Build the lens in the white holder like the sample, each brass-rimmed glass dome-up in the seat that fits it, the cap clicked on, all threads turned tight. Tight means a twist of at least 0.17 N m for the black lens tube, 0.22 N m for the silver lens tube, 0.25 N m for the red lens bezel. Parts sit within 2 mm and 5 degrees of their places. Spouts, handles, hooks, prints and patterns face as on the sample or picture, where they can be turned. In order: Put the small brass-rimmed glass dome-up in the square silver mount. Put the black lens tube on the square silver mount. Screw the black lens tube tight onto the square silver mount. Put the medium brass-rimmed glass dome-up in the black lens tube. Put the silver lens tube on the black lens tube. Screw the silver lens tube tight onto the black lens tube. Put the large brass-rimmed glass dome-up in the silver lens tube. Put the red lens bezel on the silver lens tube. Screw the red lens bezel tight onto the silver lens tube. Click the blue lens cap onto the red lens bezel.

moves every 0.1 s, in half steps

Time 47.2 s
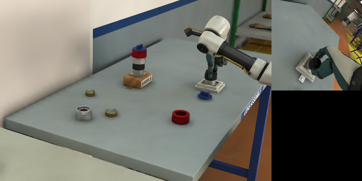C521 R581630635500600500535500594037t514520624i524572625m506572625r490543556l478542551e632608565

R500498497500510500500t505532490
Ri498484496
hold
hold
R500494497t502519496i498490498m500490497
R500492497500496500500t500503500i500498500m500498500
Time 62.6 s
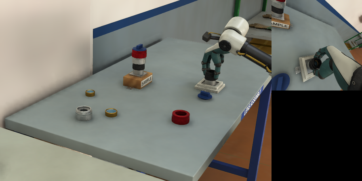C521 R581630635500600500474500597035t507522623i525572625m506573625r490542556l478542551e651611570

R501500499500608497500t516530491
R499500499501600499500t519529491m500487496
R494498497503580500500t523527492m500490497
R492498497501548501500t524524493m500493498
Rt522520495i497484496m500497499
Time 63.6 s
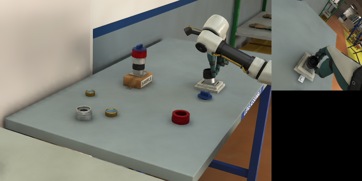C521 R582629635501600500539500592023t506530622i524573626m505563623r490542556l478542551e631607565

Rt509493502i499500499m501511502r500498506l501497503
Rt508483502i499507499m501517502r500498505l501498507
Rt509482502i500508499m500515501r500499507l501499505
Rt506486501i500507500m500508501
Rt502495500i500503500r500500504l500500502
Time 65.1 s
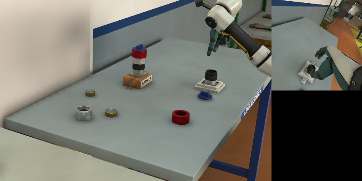C521 R577605636475596509535500594055t515512624i524582625m506582626r490540566l479539560e632606569

R427436496516492545500
R412462495515492540500
R427482496510494529500
R455490498505498514500
R482494500503500506500
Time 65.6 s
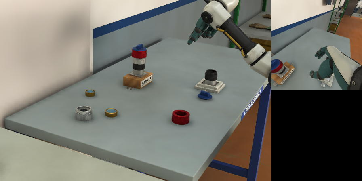C521 R559597635451586515530500595055t515512624i524582625m506582626r490540566l479539560e626605565

hold
hold
R502496496
hold
Ri500501500
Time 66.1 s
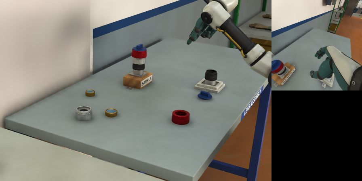C521 R559597636451586516530500595055t515512624i524582625m506582626r490540566l479539560e626605565

Rt500495501i499507502m499492497
Rt500487501i496515501m499474482
Rt500480499i494519499m500466463
Rt500482498i493515497m501474460
Rm501489471
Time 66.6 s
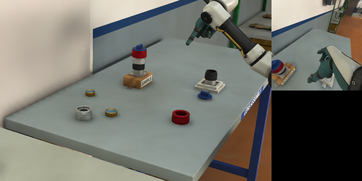C521 R559597636451586516530500595069t515490624i516604624m506544584r490540566l479539560e626605565

hold
Rm500500494
hold
B500500501
B503497510
B507492526
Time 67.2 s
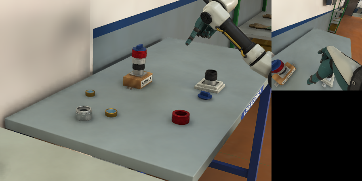C521 R558597635451586515529500596071t515488623i515605624m506544575r490540566l479539560e625605565

B511486543
B514482557
B517480566
B518479569
B517480567
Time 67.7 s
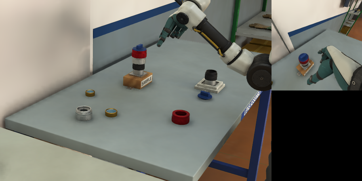C521 R526597626449586505509500600071t515488623i515605624m506544575r490540566l479539560e606605571

B516482561
B513485550
B509489535
B504495518
hold
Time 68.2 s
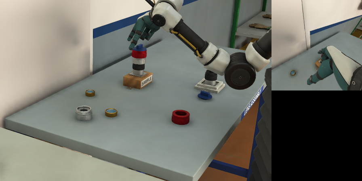C521 R503597614449586496493500600071t515488623i515605624m506544575r490540566l479539560e591605572

hold
hold
hold
hold
hold
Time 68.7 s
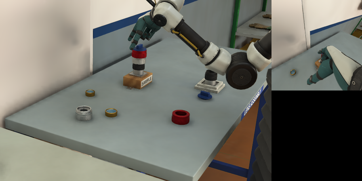C521 R504597613449586496493500600071t515488623i515605624m506544575r490540566l479539560e592605572

hold
hold
hold
hold
hold
hold
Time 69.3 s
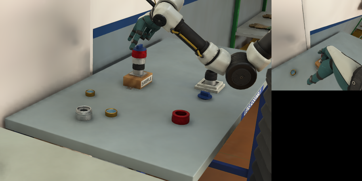C521 R503597613449586496493500600071t515488623i515605624m506544575r490540566l479539560e592605572

hold
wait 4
R496506496t500514501i500491501
R488520492501500504500t500517501i500488501
R472546487500498508500t500514501i500486501
R460566482498496515500t500513500i500488500
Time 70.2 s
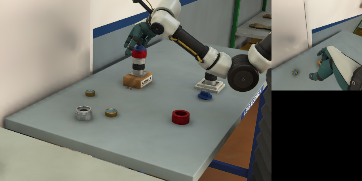C521 R499604612446584496492500600047t515505624i515590626m506544575r490540566l479539560e593606570

R452582479497496521500t500507500i500488500
R447590477499496525500t500506500i500491500
R445592477499496525500t500504500
R442588477499496525500
R445568477497496521500t500501500i500497500
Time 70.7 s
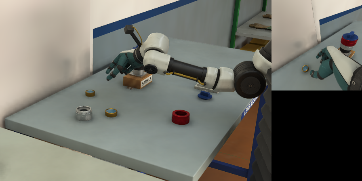C521 R484627607430571492488500599033t515514624i515579626m506544575r490540566l479539560e597610565

R452548479498498515500t501511499i501487498m500500498r500500498l500500498
R468524486500498508500t500504500i500496500m500500499r500500499l501500500
R485510492t500499500i500504500m500500501r499500500l500500501
Ri499508501m500500501r500500501l500500501
hold
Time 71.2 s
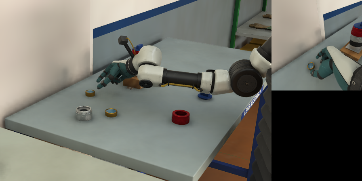C521 R478632604427567491487500599030t515516624i515578626m506544574r490540566l479539560e593608563

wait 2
R500496497
hold
R494498497
R486502496
R473510494
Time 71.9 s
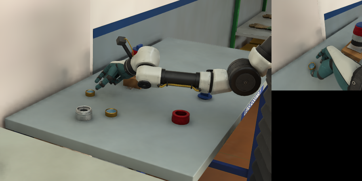C521 R475633604427567491487500599031t515515624i515579626m506544574r490540566l479539560e592607563

R462522494
R468530494500500503500
R486528496
R500520497
R504508499
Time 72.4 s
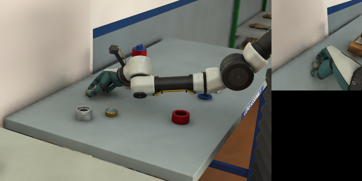C521 R470640603426566491487500599031t515515624i515579626m506544574r490540566l479539560e586603563

hold
R501498499
hold
hold
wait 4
R503496500
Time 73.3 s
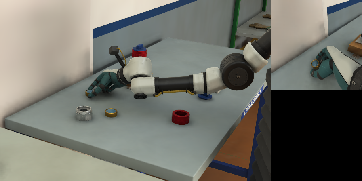C521 R470641603426566491487500599031t515515624i515579626m506544574r490540566l479539560e586603563

hold
hold
hold
Rt500513500i500487500
hold
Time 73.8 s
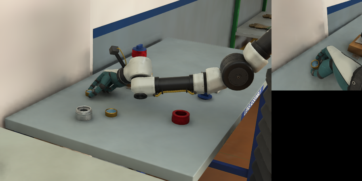C521 R470641604426566491487500599021t515522625i515572626m506544574r490540566l479539560e586603563

Rt500502500i500497500
Rt501505499i501494498m500500499r500500499l500500499
Rt501511498i502488497m500500497r500500497l501500497
Rt501516496i502485496
R502490496m500500497r500500497l501501497
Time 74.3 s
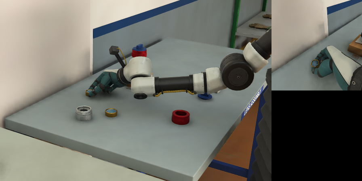C521 R470641604426566491487500599015t515525624i516568625m506544571r490540563l479539557e586603563

R502482496m500500497r500500497
R504466499500504500500m500500497l500500498
R507446499501512499500m500500497r500500497l500500498
R518440500500526500500
R534448502500544500500m500500497r500500497l500501498
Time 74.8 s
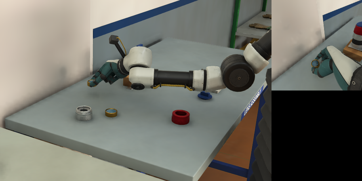C521 R473630604425567500500500600015t515526624i516568625m506544567r491540559l479540554e586603561

R548464502500556500500
R554472506500560500500m500500497r499501498l500501498
R548480505500550500500
R537486505501534499500
R524492503501518499500t502514497m500501499r500501499l500501499
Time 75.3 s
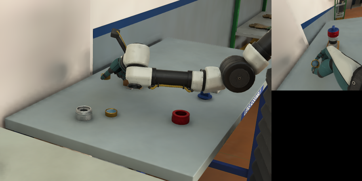C521 R484626607432567530540500592015t515526624i515568625m506544564r490541557l478541551e584602555

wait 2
Rr500502499
R501496499
R504496499
R513494502
R527494506500502500500
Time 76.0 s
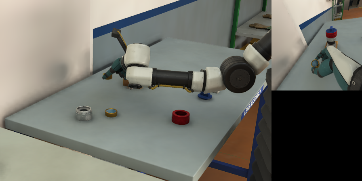C521 R485625608433567531541500591016t515525624i515568625m506545563r490543555l478542551e585603555

R556490514500504500500
R583486520501506501500
R608482527501508501500
R620482529500510500500
R624480530500512500500
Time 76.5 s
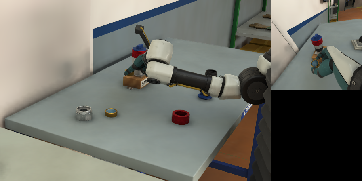C521 R507623614434567535546500589016t515525624i515568625m506545563r490543555l478542551e602613558

R622482530500514500500
R623482532500516500500
R623482532501516499500
R623482532501516499500
R623482532500516500500
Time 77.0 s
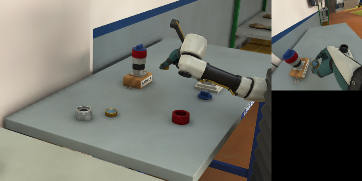C521 R536619622438567542556500583016t515525624i515568625m506545563r490543555l478542551e625619567

R624482530500514500500
R623482532501514499500
R620484532501514499500
R616488530500512500500
R598498525500510500500
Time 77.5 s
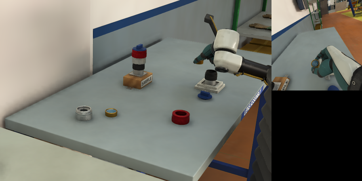C521 R571615632444567549566500575016t515525624i515568625m506545563r490543555l478542551e655611588

R574510519
R542522511
R517526504
R501520499
R497510497500502497500
